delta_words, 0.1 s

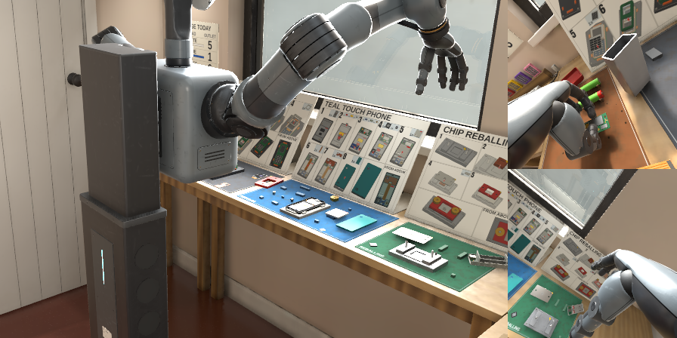R 421 230 1316, 0 100 1, 75 -1 66, 96, tips 17 -13 122, 29 106 123, 6 107 125, -18 107 121. L -286 641 2118, 0 100 1, -57 1 -82, 2, tips 17 -32 108, 25 -57 110, 6 -44 66, -13 -41 59. Base. Camera 667, 1 32 95, 100 -3 0

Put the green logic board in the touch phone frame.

R right 0t500500500 L left 1 up 8 tipaway 0 close 2t501495498i500505498m500500500r500500500 B500500500
